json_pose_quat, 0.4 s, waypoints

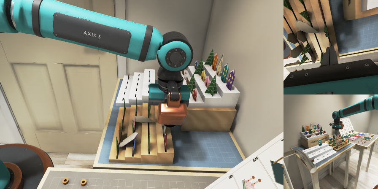R 770 211 100, 0 0 -100, 95 30 0, 1. Camera 837 -243 475, -26 81 -53, 95 32 2
{"arm": {"position": [0.770, 0.211, 0.100], "rotation": [0.002, -0.593, -0.805, 0.002], "gripper": 0.001}}

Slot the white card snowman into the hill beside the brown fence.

{"arm": {"position": [0.748, 0.246, 0.180], "rotation": [0.001, -0.593, -0.805, 0.001], "gripper": 0.000}}
